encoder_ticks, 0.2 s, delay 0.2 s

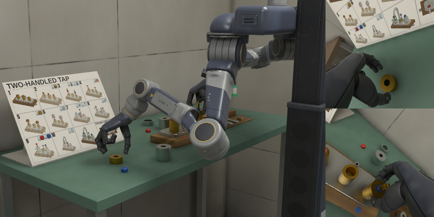R joints 36 76 -100 124 37 -88 88, 399 -74 103, -1 0 -100, 100 5 -1, 38, tips 15 20 124, 24 73 125, 6 73 125, -10 43 56, -22 42 51. L joints 107 43 -95 118 22 -77 37, 389 401 46, 0 0 -100, -86 -51 0, 59, tips 15 -10 124, 24 -83 125, 7 -84 125, -10 -40 66, -21 -39 59. Torso joints 573. Base. Camera -678 1372 487, 65 -74 -20, -75 -66 0
2453,2914,915,3464,2464,1043,3048,38,15,20,124,24,73,125,6,73,125,-10,43,56,-22,42,51,3261,2533,963,3387,2303,1176,2465,59,15,-10,124,24,-83,125,7,-84,125,-10,-40,66,-21,-39,59,573,0,0,2048

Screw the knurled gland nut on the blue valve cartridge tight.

2240,2938,945,3337,2599,758,3508,23,18,48,116,22,59,122,6,60,121,-10,42,56,-21,42,51,3261,2532,963,3389,2303,1175,2465,58,15,-10,124,24,-83,125,7,-84,125,-10,-40,66,-21,-39,59,573,0,0,2048
